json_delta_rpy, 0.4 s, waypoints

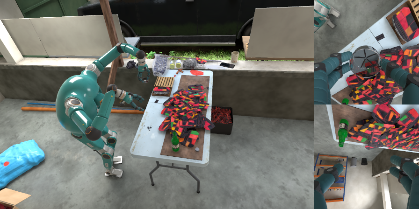R 529 -198 379, 70 11 -71, -15 99 0, 85, tips 0 -52 146, 12 50 147, -12 50 147. L 504 221 313, 1 0 -100, 77 64 1, 49, tips 0 33 145, 12 -33 146, -12 -34 146. Base. Camera 794 -1260 1312, -11 75 -66, 99 5 -11

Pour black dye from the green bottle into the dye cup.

{"right": {"position": {"x": 0.3, "y": -0.3, "z": -0.3}, "rotation": {"roll": 0.0, "pitch": 0.1, "yaw": 0.0}, "index": {"index_x": 0.0, "index_y": 0.2, "index_z": 0.0}, "middle": {"middle_x": 0.0, "middle_y": 0.2, "middle_z": 0.0}}, "left": {"position": {"x": 0.2, "y": -0.3, "z": -0.1}, "rotation": {"roll": 0.0, "pitch": -0.1, "yaw": 0.0}, "grip": 0.27, "thumb": {"thumb_x": 0.0, "thumb_y": -7.4, "thumb_z": -1.4}, "index": {"index_x": 0.0, "index_y": 6.4, "index_z": -1.0}, "middle": {"middle_x": 0.0, "middle_y": 7.0, "middle_z": -1.0}}, "base": {"forward": 25.3, "left": 24.5, "turn_left": -6.7}}
